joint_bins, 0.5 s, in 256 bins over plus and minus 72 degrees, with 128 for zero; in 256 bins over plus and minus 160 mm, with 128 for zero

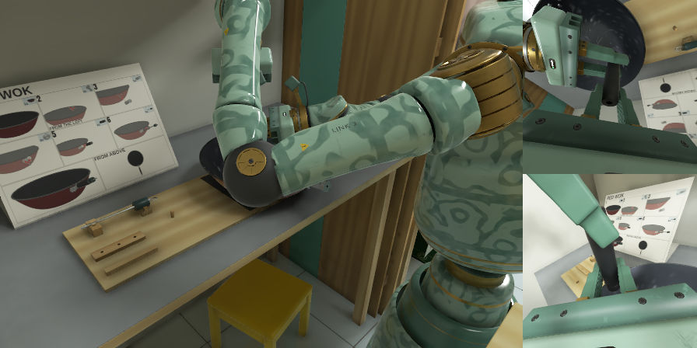R joints 56 -7 -75 94 -1 -70 -100, 506 221 193, 81 56 -18, 57 -82 2, 24. L joints 69 45 -33 114 127 -132 -127, 502 212 259, 28 -32 -91, 76 65 1, 23. Torso joints 286. Base. Camera 24 830 537, 49 -71 -50, -82 -57 1

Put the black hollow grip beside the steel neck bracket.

128 128 128 128 128 128 128 0 128 128 128 128 129 128 128 107 128 128 128 128
